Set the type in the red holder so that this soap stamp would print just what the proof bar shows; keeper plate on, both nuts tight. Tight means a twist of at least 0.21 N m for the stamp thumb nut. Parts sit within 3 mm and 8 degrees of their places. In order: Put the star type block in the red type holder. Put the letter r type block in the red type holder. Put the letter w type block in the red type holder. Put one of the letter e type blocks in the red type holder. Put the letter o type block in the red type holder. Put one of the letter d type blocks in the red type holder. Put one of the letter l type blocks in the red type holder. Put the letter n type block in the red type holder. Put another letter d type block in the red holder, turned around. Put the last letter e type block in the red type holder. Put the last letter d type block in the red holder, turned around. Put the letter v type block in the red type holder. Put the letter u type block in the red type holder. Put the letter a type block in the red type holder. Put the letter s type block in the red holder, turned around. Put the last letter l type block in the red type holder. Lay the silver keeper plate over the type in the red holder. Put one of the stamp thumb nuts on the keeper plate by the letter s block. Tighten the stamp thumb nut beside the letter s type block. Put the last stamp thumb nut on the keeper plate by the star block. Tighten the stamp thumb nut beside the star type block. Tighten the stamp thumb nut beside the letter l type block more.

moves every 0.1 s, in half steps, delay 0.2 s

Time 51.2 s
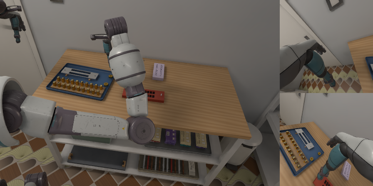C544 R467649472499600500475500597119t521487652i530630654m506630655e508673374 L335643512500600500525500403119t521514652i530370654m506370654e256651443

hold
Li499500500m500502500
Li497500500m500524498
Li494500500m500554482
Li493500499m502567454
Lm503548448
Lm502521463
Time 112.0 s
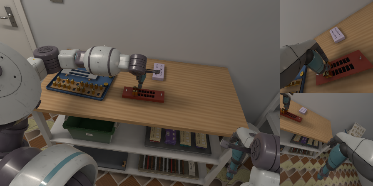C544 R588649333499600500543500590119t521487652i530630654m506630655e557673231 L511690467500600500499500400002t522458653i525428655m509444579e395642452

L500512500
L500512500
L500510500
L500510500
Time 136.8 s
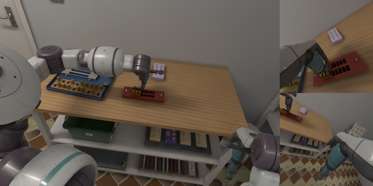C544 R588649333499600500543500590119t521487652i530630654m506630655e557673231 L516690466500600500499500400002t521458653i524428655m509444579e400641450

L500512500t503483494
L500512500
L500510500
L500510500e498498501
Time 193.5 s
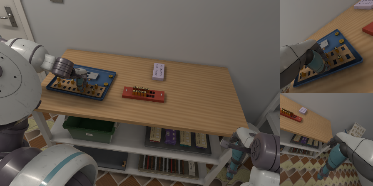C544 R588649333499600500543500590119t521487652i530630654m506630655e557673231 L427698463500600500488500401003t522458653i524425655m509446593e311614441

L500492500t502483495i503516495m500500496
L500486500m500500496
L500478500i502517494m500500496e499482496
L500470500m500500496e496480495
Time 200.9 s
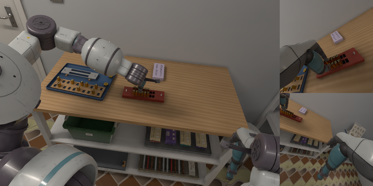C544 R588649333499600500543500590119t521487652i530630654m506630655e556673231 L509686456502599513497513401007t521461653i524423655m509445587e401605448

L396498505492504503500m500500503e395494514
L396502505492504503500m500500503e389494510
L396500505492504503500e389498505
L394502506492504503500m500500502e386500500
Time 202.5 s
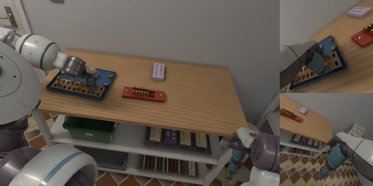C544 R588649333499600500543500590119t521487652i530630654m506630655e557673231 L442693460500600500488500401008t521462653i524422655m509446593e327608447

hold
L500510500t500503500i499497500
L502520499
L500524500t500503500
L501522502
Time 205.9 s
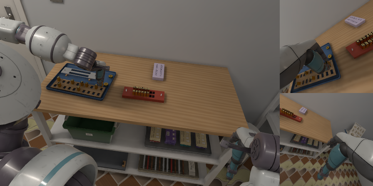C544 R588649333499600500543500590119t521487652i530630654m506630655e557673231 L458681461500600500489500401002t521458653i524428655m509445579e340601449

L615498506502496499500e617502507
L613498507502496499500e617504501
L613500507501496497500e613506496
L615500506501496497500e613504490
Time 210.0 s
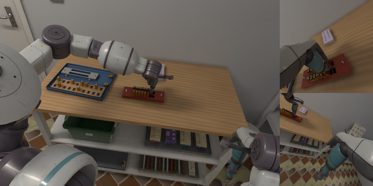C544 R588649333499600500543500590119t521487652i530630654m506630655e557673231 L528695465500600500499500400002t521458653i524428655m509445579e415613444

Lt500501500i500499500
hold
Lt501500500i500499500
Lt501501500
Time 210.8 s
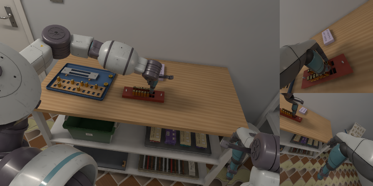C544 R588649333499600500543500590119t521487652i530630654m506630655e557673231 L528695465500600500499500400007t521462653i524424655m509445579e415613444

L500496500m500501509
L500490500m500501507
L500482500
L500474500m500500503
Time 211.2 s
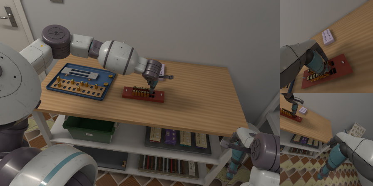C544 R588649333499600500543500590119t521487652i530630654m506630655e557673231 L528695465500600500499500400007t521462653i524422654m509447585e415613444

L494470500
L481468500m500500503
Re500502500 L460474501m500500503e462474511
L434480506500502500500e435472519
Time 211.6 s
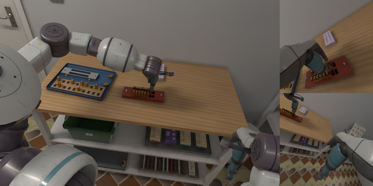C544 R588649333499600500543500590119t521487652i530630654m506630655e557673231 L528690465500600500498500400007t521462653i524422654m509447589e414611444

L413488507m500499502e418480525
L397496509498504501500e399484527
L393496508498504501500e394488525
L391502509498504501500e393494521
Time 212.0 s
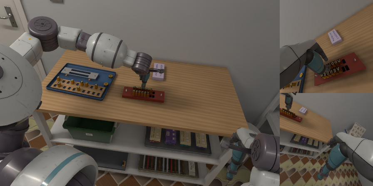C544 R588649333499600500543500590119t521487652i530630654m506630655e557673232 L514686466500600500497500400007t521462653i524422654m509446592e402606448

L394502508498504501500e395490514
L393500508499504503500
L393500508501504502500
L393498508500506500500e390500501
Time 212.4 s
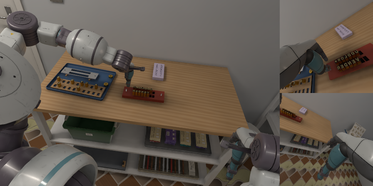C544 R588649333499600500543500590119t521487652i530630654m506630655e557673231 L492686468501600500494500400007t521462653i524422654m509446592e380604452

L392502506e388498495
L393502508498504501500e386498489
L393506508499504503500e391506485
L395508509499504503500e390510482
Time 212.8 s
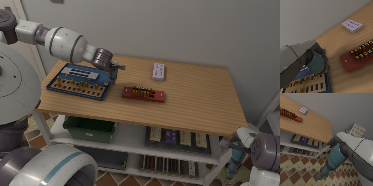C544 R588649333499600500543500590119t521487652i530630654m506630655e557673231 L470686469501600501491501400007t521462653i524422654m509446592e357603452

L407514507e404512481
L424522506498502501500e426514482
L452528502
L477526502
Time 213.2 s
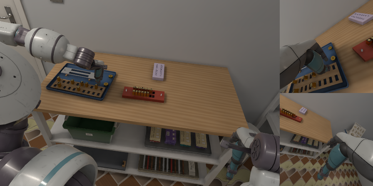C544 R588649333499600500543500590119t521487652i530630654m506630655e557673231 L449688471500600500488500401007t521462653i524422654m509446592e335605449

L494520500
L500510500
hold
L500500500
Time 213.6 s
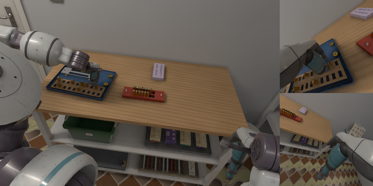C544 R588649333499600500543500590119t521487652i530630654m506630655e557673232 L445693471500600500488500401007t521462653i524422654m509446592e329608448

hold
L500506500t500504500i499496500
L500514500
L500522500502500499500t500503500
L501524502
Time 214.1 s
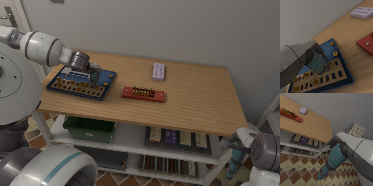C544 R588649333499600500543500590119t521487652i530630654m506630655e557673232 L445694471500600500488500401010t521463653i523420654m509446592e329608448

L500518500
L500510500
hold
hold
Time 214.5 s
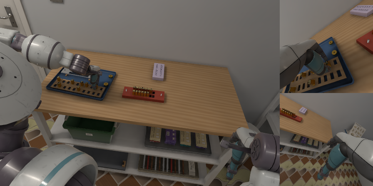C544 R588649333499600500543500590119t521487652i530630654m506630655e557673232 L445698471500600501488501401013t521465653i523419654m509446592e329611449

hold
Lt500496500i500502500
Lt500494500i500504500
hold
Lt500495500i500504500
Lt500496500i500504500
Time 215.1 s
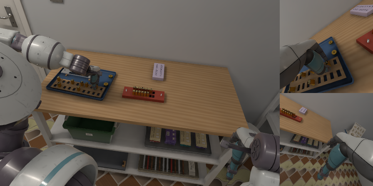C544 R588649333499600500543500590119t521487652i530630654m506630655e557673232 L445698471500600501488501401009t521462653i523420655m509446592e329611449

Lt500496500i500504500
Lt500499500i500501500
Lt501494498i501506498m500500499
Lt501487496i502512496m500500496
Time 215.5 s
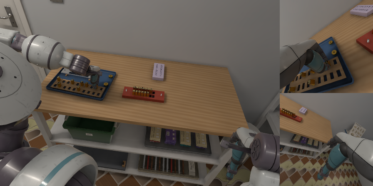C544 R588649333499600500543500590119t521487652i530630654m506630655e557673232 L445698471500600501488501401002t521458654i524424655m509446592e329611449

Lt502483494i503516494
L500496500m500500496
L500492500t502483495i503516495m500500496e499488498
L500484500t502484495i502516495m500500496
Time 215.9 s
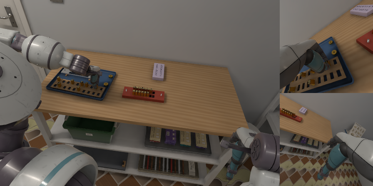C544 R588649333499600500543500590119t521487652i530630654m506630655e557673232 L445698471500600501488501401000t521456653i524425654m509446589e329611449

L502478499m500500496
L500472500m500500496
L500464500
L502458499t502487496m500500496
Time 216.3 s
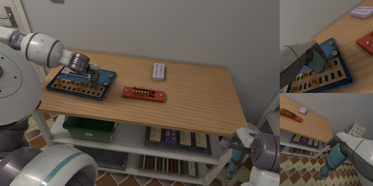C544 R588649333499600500543500590119t521487652i530630654m506630655e557673232 L445694471500600501488501401000t521456653i524425654m509446584e329609448

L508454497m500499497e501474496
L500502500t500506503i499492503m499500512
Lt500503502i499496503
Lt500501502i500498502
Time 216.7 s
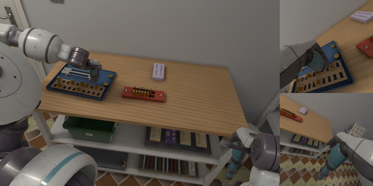C544 R588649333499600500543500590119t521487652i530630654m506630655e557673232 L446686471501600501488501401000t522448651i525433652m509445580e328606447

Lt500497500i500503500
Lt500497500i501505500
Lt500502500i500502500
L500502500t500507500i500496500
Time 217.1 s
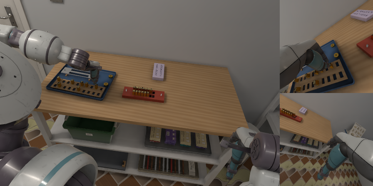C544 R588649333499600500543500590119t521487652i530630654m506630655e557673232 L445690471500600501488501401000t522450653i524430655m508446593e328607447

L500506500t500510500i499492500
L500508500t500512500i499489500
L500510500t500510500i499491500
L500512500i499494500
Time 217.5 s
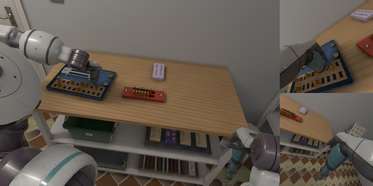C544 R588649333499600500543500590119t521487652i530630654m506630655e557673231 L445690471500600501488501401001t521457653i524426655m508446593e328607448

L500514500
L500510500
hold
hold
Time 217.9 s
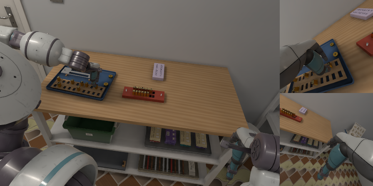C544 R588649333499600500543500590119t521487652i530630654m506630655e557673231 L445693471500600501488501401012t521465653i523419655m508446593e329608448

L500508500
L499518503498500501500
L499524503
L500524500
hold
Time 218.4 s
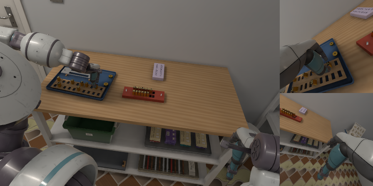C544 R588649333499600500543500590119t521487652i530630654m506630655e557673231 L445694471500600500488500401012t521465653i523419655m508446593e329610448

hold
hold
L500500500
Lt500498500i500503500
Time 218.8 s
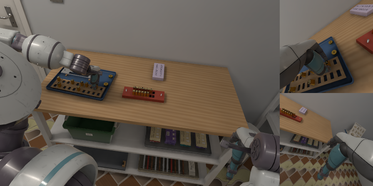C544 R588649333499600500543500590119t521487652i530630654m506630655e557673231 L445698471500600500488500401012t521465653i523419655m508446593e329611449

Lt500494500i501506500
hold
Lt500495500i501506500
Lt500496500i500506500
Lt500496500i500501500
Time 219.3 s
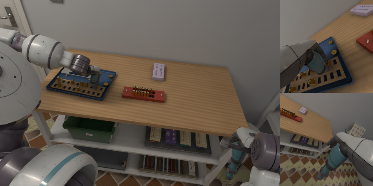C544 R588649333499600500543500590119t521487652i530630654m506630655e557673231 L445698471500600500488500401006t522461653i524424655m508446593e329611449

Lt500495498i501507497m500500499
Lt501489496i502513495m500501496
Lt502484494i503519493
L500496500i503517494m500500496
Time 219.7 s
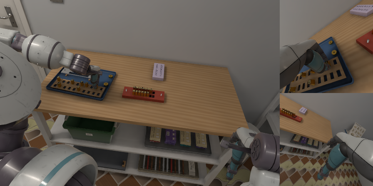C544 R588649333499600500543500590119t521487652i530630654m506630655e557673231 L445697471500600500488500401002t522458653i524425655m508446593e329611449

L500490500m501500496
L500480500m501500496e497488497
L500474500m500500496e501480496
L500466500m500500496
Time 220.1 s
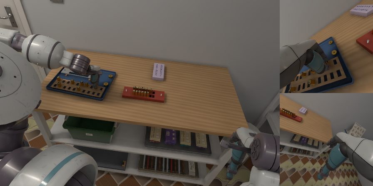C544 R588649333499600500543500590119t521487652i530630654m506630655e557673231 L445697471500600500488500401001t522457652i525427655m508446588e329611449

L502462499
L504456499m500500496
L514454497
L542456492502498499500e541474507
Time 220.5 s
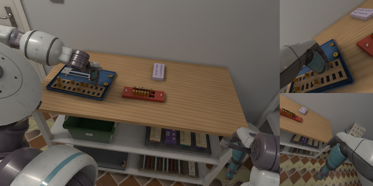C544 R588649333499600500543500590119t521487652i530630654m506630655e557673232 L445690471500600500488500401001t522457652i525427655m509446583e328608448

L571466485504498501500m500499498e576472516
L595480481506498500500e600474520
L605492480506496500500e611484520
L609498478e622492516
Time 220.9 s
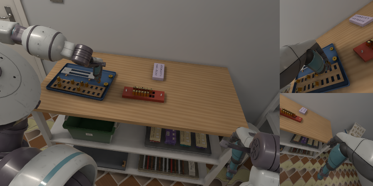C544 R587649333500600500543500590119t521487652i530630654m506630655e557673232 L452682470500600501489501401001t522457652i525427655m509446580e336603449

L609500478506496498500e620494511
L609500478508496497500e620494504
L608500477508496499500e621500500
L611498478506496500500e619502494
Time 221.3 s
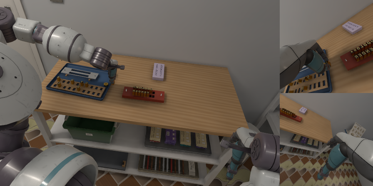C544 R588649333499600500543500590119t521487652i530630654m506630655e557673232 L474681466501600504491505401001t522457652i525427655m509445579e360600452

L609500478506496498500e615506489
L609502478506496498500e617506482
L607500479508496497500e613506477
L603502479506496498500e608512475
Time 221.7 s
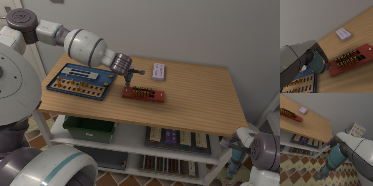C544 R588649333499600500543500590119t521487652i530630654m506630655e557673232 L497681461501600509494509401001t522457652i525427655m509445579e384601451

L596504479506498498500e596512472
L581508484504498499500e580512474
L561516487e560514479
L538514495e534512488
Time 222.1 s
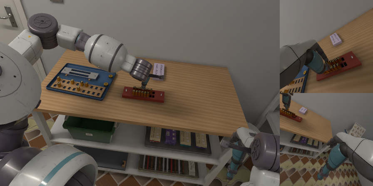C544 R588649333499600500543500590119t521487652i530630654m506630655e557673231 L518681457501599512497512401001t522457652i525427655m509445579e406602445

L518518498
hold
L500504500502500499500
hold
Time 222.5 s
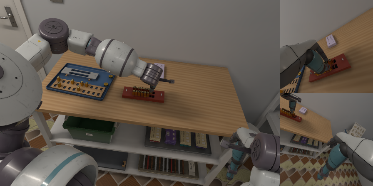C544 R588649333499600500543500590119t521487652i530630654m506630655e557673232 L527685455501599513498513401001t522457652i525427655m509445579e416605442

L499500498
hold
L499504503
L499508503500498500500
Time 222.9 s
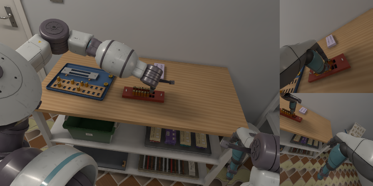C544 R588649333499600500543500590119t521487652i530630654m506630655e557673232 L527685455501599514498514401001t522457652i525427655m509445579e416606442

L499510503
L500510500
L500510500
L500510500
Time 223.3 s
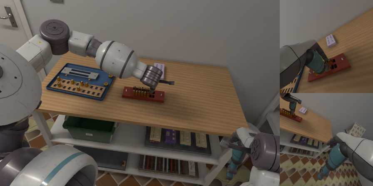C544 R588649333499600500543500590119t521487652i530630654m506630655e557673232 L527687455501599514498514401001t522457652i525427655m509445579e416607442

L501510502
L500512500
L500512500
L500510500
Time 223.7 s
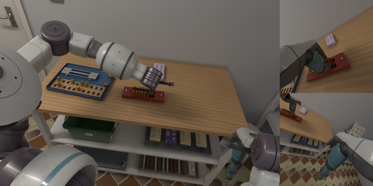C544 R588649333499600500543500590119t521487652i530630654m506630655e557673232 L527689455501599514499514401001t522457652i525427655m509445579e416608442

L500510500
L500512500
L500512500
L500510500
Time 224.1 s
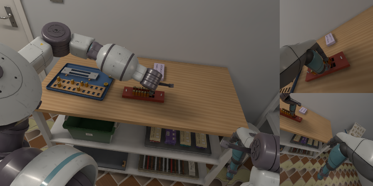C544 R588649333499600500543500590119t521487652i530630654m506630655e557673232 L527691455501599514499514401001t522457652i525427655m509445579e417609443

L502510499
L502510499e506502498
L500510500e504502499
L500508500e500502500
